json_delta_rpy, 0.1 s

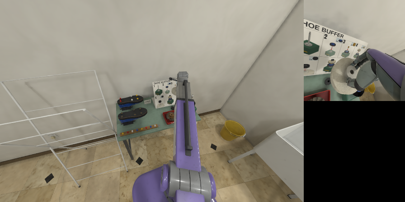R 672 -341 292, 0 1 -100, 76 -65 0, 33, tips 15 19 122, 24 68 123, 6 66 123, -8 29 65, -17 31 58. Base. Camera 34 143 881, 67 -23 -70, -33 -95 0

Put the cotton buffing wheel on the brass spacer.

{"arm": {"position": {"x": -9.8, "y": -21.9, "z": 2.6}, "grip": 0.19, "thumb": {"thumb_x": 0.1, "thumb_y": 1.1, "thumb_z": -0.4}, "little": {"little_x": -1.0, "little_y": -0.1, "little_z": 1.0}}}
